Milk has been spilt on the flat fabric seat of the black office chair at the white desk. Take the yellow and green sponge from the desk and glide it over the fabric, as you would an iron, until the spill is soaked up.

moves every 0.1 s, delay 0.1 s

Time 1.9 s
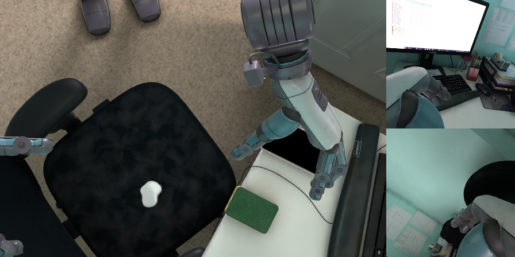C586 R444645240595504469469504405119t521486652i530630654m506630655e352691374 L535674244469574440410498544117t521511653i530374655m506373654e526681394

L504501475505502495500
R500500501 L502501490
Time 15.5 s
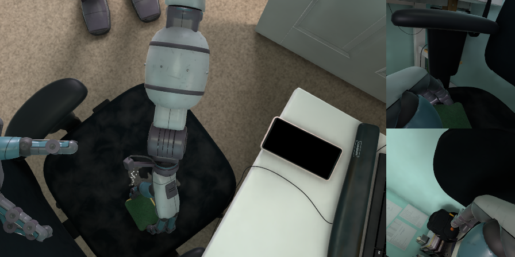C586 R444675240595504469469504405119t521486652i530630654m506630655e367727378 L467792218447579468447499585077t522491653i530395654m506393655e498720368

L507501509
L514501514
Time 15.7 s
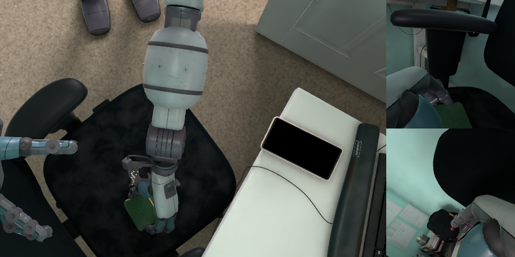C586 R444675240595504469469504405119t521486652i530630654m506630655e367726378 L467792219448579468447500585077t522491653i530394654m506393655e497720368

L517501515
L517500515
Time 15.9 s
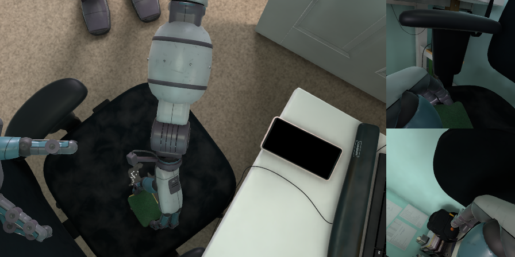C586 R444675240595504469469504405119t521486652i530630654m506630655e367726378 L471792222448579467447500585077t522491653i530394654m506393655e499721371

L517501515
L517501515
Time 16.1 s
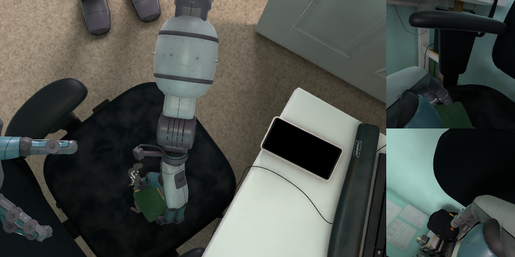C586 R444675240595504469469504405119t521486652i530630654m506630655e367726378 L475792226448579467447500585077t522491653i530394654m506393655e504721376

L517501515
L517501515
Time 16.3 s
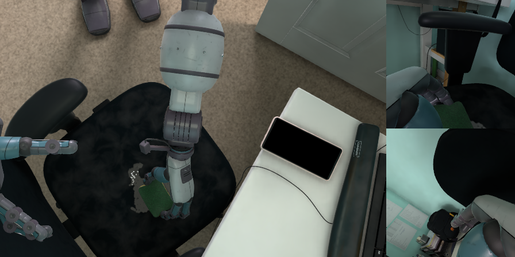C586 R444675240595504469469504405119t521486652i530630654m506630655e367726378 L479792229448579467447500585077t522491653i530394654m506393655e507722380

L517501515
L517501515
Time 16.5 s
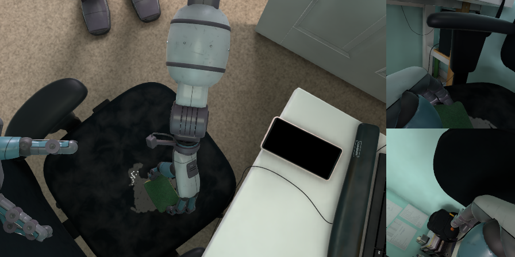C586 R444675240595504469469504405119t521486652i530630654m506630655e367726378 L481792232448579467447500585077t522491653i530394654m506393655e508722381

L517501515
L516501514
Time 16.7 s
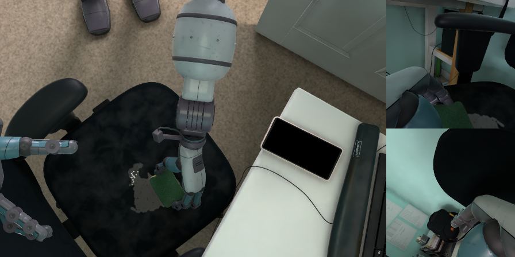C586 R444675240595504469469504405119t521486652i530630654m506630655e367726378 L485792235448579467447500585077t522491653i530394654m506393655e512722385

L516501513
L514501512
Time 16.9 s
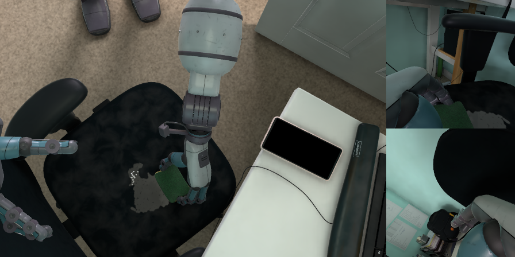C586 R444675240595504469469504405119t521486652i530630654m506630655e367726378 L488792238448579467447500585077t522491653i530394654m507393655e515721388

L509501508
hold
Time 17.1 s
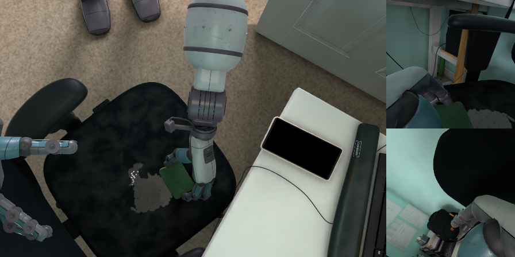C586 R444675240595504469469504405119t521486652i530630654m506630655e367726378 L491792240448579467447500585077t522491653i530394654m507393655e517721390

hold
Lt500495500
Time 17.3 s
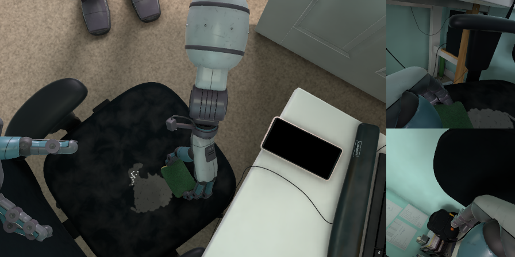C586 R444675240595504469469504405119t521486652i530630654m506630655e367726378 L491792241448579467447500585077t522491653i530394654m507393654e518721391

L499500500
L494500504
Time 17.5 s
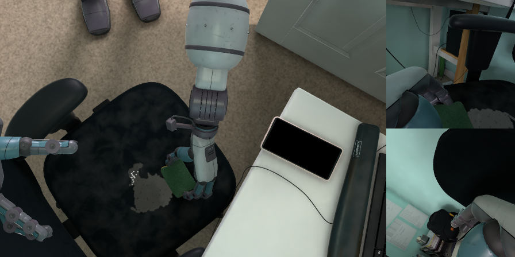C586 R444675240595504469469504405119t521486652i530630654m506630655e367726378 L491792241448579467447500585077t522491653i530394654m507393655e518721391

L488501508
L484501511
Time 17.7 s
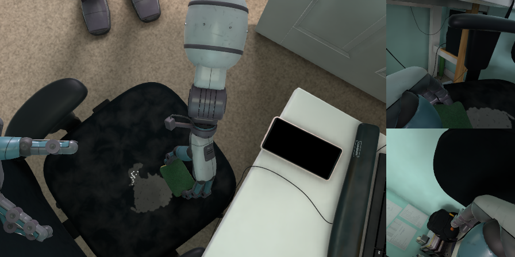C586 R444675240595504469469504405119t521486652i530630654m506630655e367726378 L489792242448579467447500585077t522491653i530394654m506392654e516721393

L482500512
L481500512
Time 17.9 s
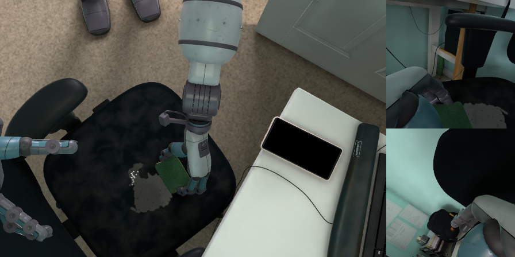C586 R444675240595504469469504405119t521486652i530630654m506630655e367727378 L485792245448579467447500585077t522491653i530394654m506392654e513723396

L480501510
L478501507
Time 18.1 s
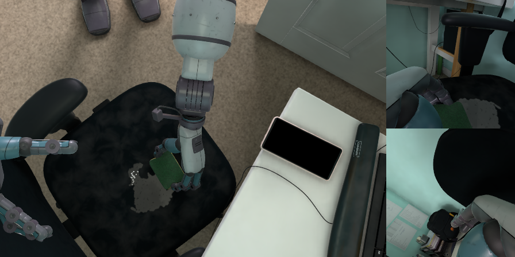C586 R444675240595504469469504405119t521486652i530630654m506630655e367727378 L483792247448579467447500585077t522491653i530394654m506392654e512723397

L477501503
L477500497
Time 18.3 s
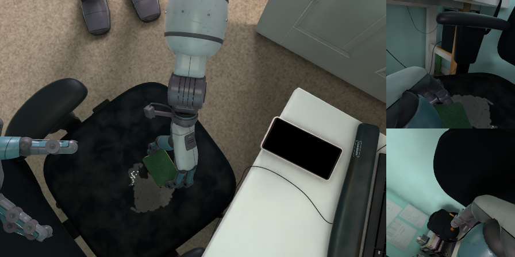C586 R444675240595504469469504405119t521486652i530630654m506630655e367726378 L478792248448579467447500585077t522491653i530394654m506392654e508724399

L478501492
L479501489
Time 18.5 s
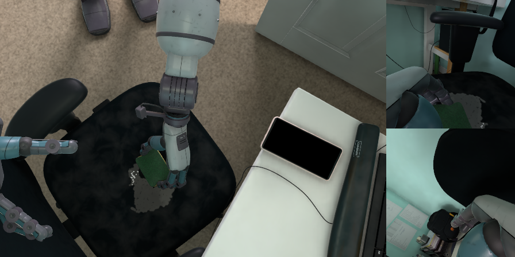C586 R444675240595504469469504405119t521486652i530630654m506630655e367727378 L472792247448579467447500585077t522491653i530394654m506392654e502725398

L480500489
L480500489
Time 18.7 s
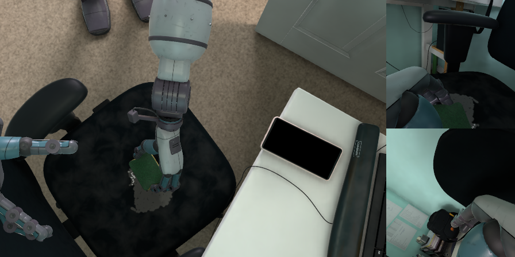C586 R444675240595504469469504405119t521486652i530630654m506630655e367727378 L468792244448579467447500585077t522491653i530394654m506392654e498726395

L480501488
L480500488
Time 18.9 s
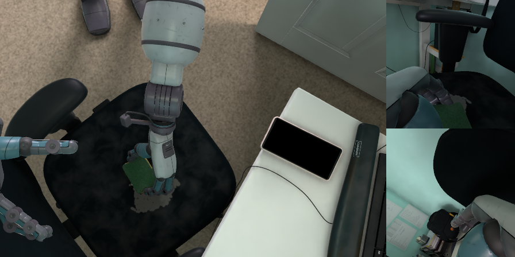C586 R444675240595504469469504405119t521486652i530630654m506630655e367727378 L464792242448579467447500585077t522491653i530394654m506392654e494726393

L481500488
L481500487
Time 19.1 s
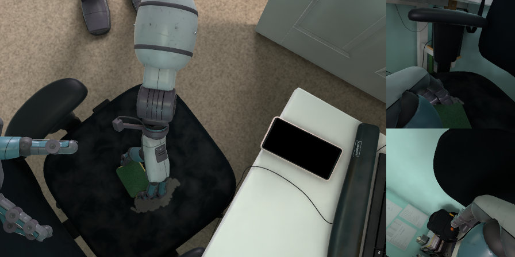C586 R444675240595504469469504405119t521486652i530630654m506630655e367727378 L459792239448579467447500585077t522491653i530394654m506392654e490726390

L483500487
L494500488
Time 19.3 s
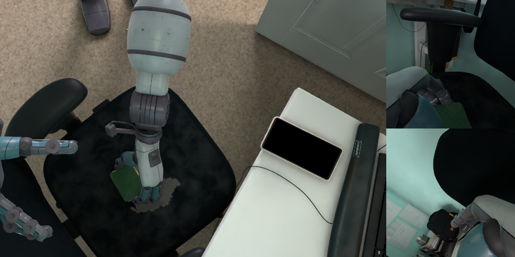C586 R444675240595504469469504405119t521486652i530630654m506630655e367727378 L456792236447579468447499585077t522491653i530394654m506392654e487726387

L506500490
L516500497t500496500
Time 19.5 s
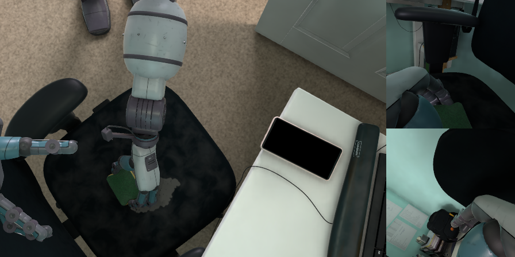C586 R444675240595504469469504405119t521486652i530630654m506630655e367727378 L456792235448579467447499585077t522491653i530394654m506393654e486725386

L520501505
L521501510
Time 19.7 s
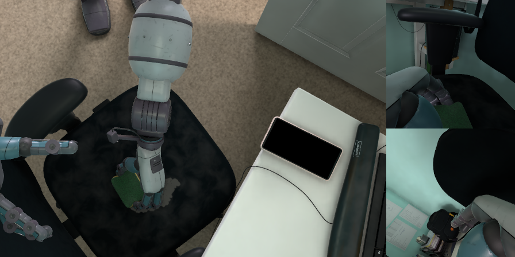C586 R444675240595504469469504405119t521486652i530630654m506630655e367726378 L461792235448579468447500585077t522491653i530394654m506393655e491725386

L520501512
L519501512
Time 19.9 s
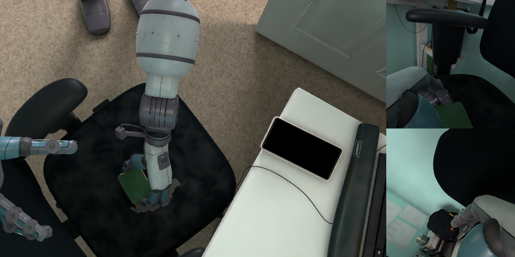C586 R444675240595504469469504405119t521486652i530630654m506630655e367726378 L465792237448579467447500585077t522491653i530394654m506393655e494725389

L520501512
L520501512
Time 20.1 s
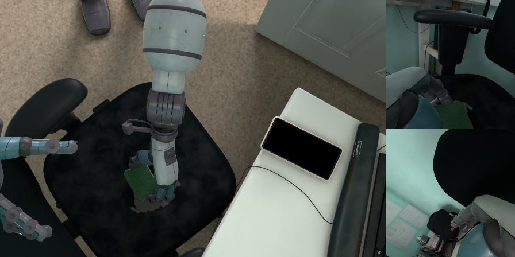C586 R444675240595504469469504405119t521486652i530630654m506630655e367726378 L468792239448579467447500585077t522491653i530394654m506393655e496725390

L520501513
L519501513
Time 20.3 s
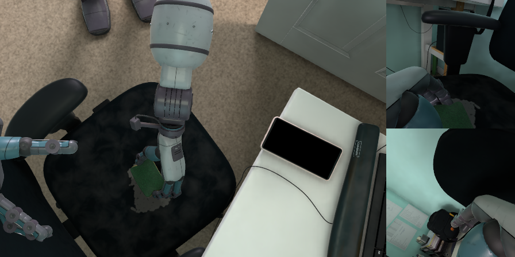C586 R444675240595504469469504405119t521486652i530630654m506630655e367726378 L473792243448579467447500585077t522491653i530394654m506393655e501725394

L519501512
L519501511
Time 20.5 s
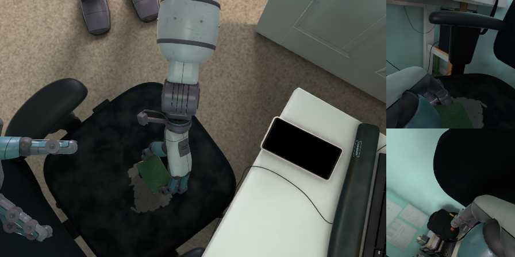C586 R444675240595504469469504405119t521486652i530630654m506630655e367726378 L476792245448579467447500585077t522491653i530394654m507393655e503725395

L518501511
L511501507
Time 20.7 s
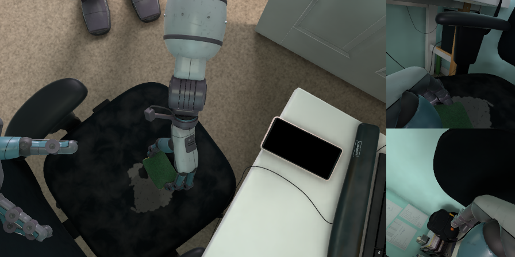C586 R444675240595504469469504405119t521486652i530630654m506630655e367726378 L481792248448579467447500585077t522491653i530394654m506393655e508724399

hold
hold
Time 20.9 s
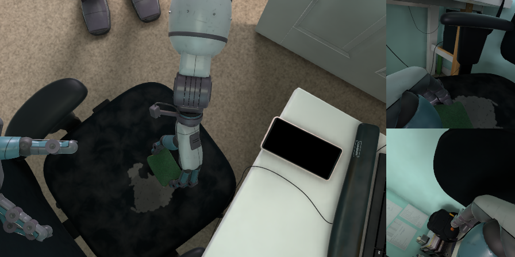C586 R444675240595504469469504405119t521486652i530630654m506630655e367726378 L482792248448579467447500585077t522491653i530394654m507392655e509724399

L501489498
L502477496
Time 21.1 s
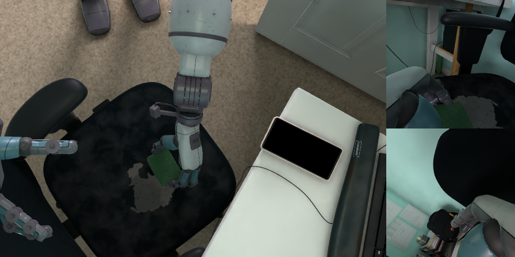C586 R444675240595504469469504405119t521486652i530630654m506630655e367726378 L482792248448579467447500585077t522491653i530394654m506392655e509724399

L503464493
R500500500 L504457492
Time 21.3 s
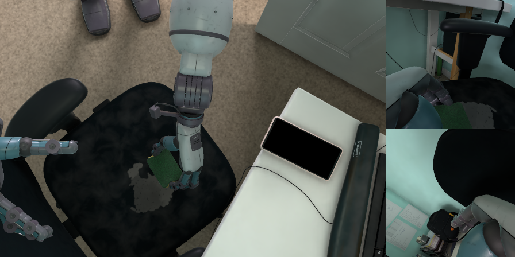C586 R444675240595504469469504405119t521486652i530630654m506630655e367727378 L483784247448579467447500585077t522491653i530394654m506392655e510724400

L505451490500499500500e507498496
L505449489500497500500e502499494
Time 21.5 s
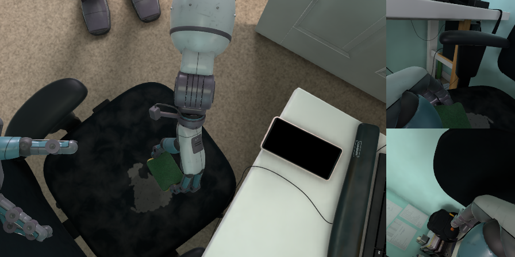C586 R444675240595504469469504405119t521486652i530630654m506630655e367727378 L484776245448579467446500584077t522491653i530394654m506392655e510724399

L504449489500495500500e494501493
L504449489500493500500e491501491
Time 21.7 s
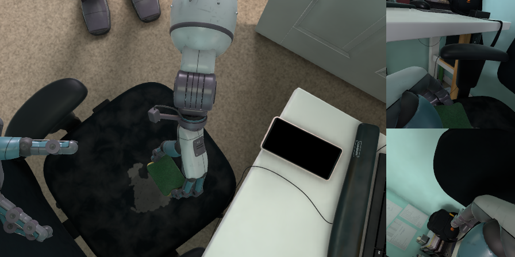C586 R444675240595504469469504405119t521486652i530630654m506630655e367726378 L485762242449579465443500582077t522491653i530394654m506392655e510724398

L505449490500492500500e502498488
L504448489500491500500e502498486
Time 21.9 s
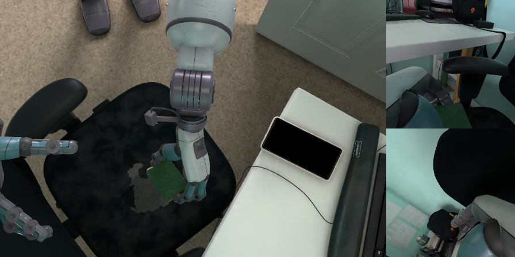C586 R444675240595504469469504405119t521486652i530630654m506630655e367726378 L486754241451579463439500579077t522491653i530394654m506392655e509724397

L506449489500491500500e505497483
L506450489500490500500e508496480
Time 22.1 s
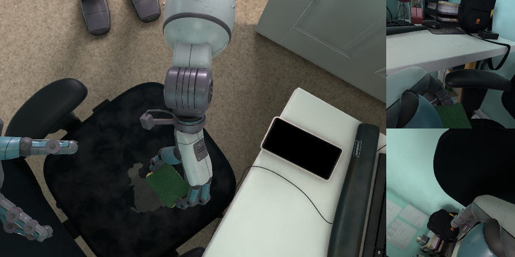C586 R444675240595504469469504405119t521486652i530630654m506630655e367726378 L488740238454578458433500574077t522491653i530394654m506392655e510723392

L510450489500490500500e503496478
L514452489500490500500e504495476
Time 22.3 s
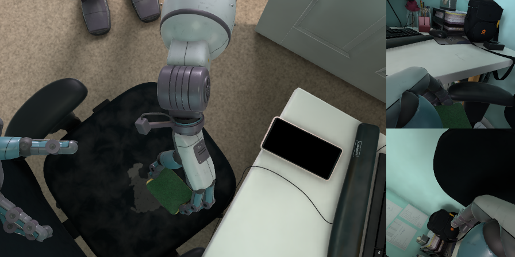C586 R444675240595504469469504405119t521486652i530630654m506630655e367726378 L489732236457578456428500570077t522491653i530394654m506392655e511722390

L521454489500490500500e506493475
L528459488500490500500e506493475
